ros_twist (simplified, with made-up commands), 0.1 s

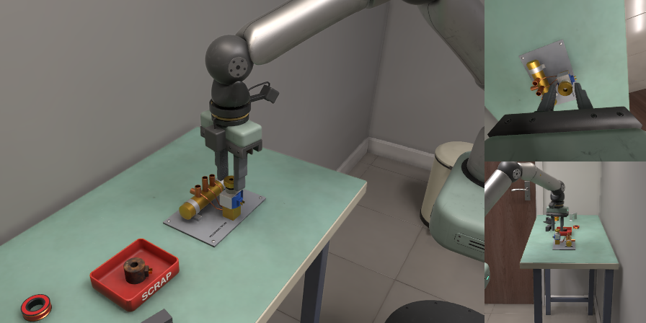R 449 461 91, 0 0 -100, -97 24 0, 36. Camera 37 1046 560, 47 -71 -52, -83 -55 0

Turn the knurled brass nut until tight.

twist: {linear: {x: 0.000, y: 0.000, z: 0.000}, angular: {x: 0.02, y: -0.01, z: 2.04}}
gripper: {position: 0.036}
